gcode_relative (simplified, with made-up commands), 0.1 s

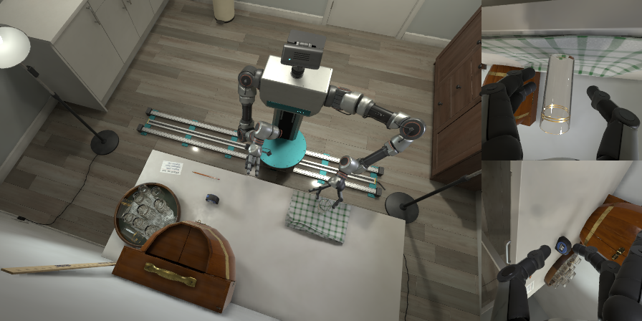R 539 -120 902, 79 -12 -60, 59 41 69, 32, tips 0 -26 145, 23 103 129, 0 24 146, -23 101 131. L 577 336 846, 87 -23 -43, 24 97 -4, 77, tips 0 48 145, 23 -47 147, 0 -47 147, -23 -102 130. Base. Camera 1065 51 2272, -37 -15 -92, -31 95 -3

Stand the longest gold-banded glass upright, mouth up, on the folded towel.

T1 G91 G1 X0.0 Y0.0 Z0.0 A0.0 B0.0 C0.0 S32.2
T2 G91 G1 X-9.7 Y6.7 Z11.2 A0.0 B0.0 C0.0 S77.9
